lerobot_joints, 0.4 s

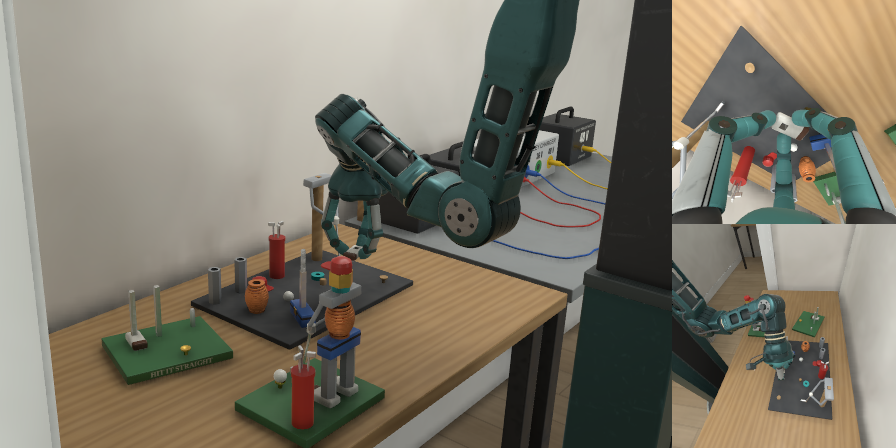R joints 1 4 112 -39 -100 -118, 407 -76 101, 0 -1 -100, -24 97 -1, 23, tips 0 -20 151, 17 10 152, -17 10 152. Torso joints 753. Camera -384 936 606, 60 -72 -34, -77 -64 2
{"j1.pos": 1.2, "j2.pos": 3.9, "j3.pos": 111.8, "j4.pos": -39.4, "j5.pos": -100.2, "j6.pos": -117.7, "grip.pos": 16, "thumb_x.pos": 0.0, "thumb_y.pos": -19.8, "thumb_z.pos": 151.5, "index_x.pos": 17.2, "index_y.pos": 9.9, "index_z.pos": 151.9, "middle_x.pos": -17.4, "middle_y.pos": 10.0, "middle_z.pos": 151.8, "t1.pos": 753.1}

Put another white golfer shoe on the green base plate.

{"j1.pos": -12.0, "j2.pos": 10.3, "j3.pos": 114.8, "j4.pos": -40.9, "j5.pos": -107.3, "j6.pos": -124.3, "grip.pos": 5, "thumb_x.pos": 0.0, "thumb_y.pos": -12.7, "thumb_z.pos": 148.5, "index_x.pos": 7.2, "index_y.pos": 3.9, "index_z.pos": 146.9, "middle_x.pos": -7.3, "middle_y.pos": 4.0, "middle_z.pos": 146.8, "t1.pos": 753.1}
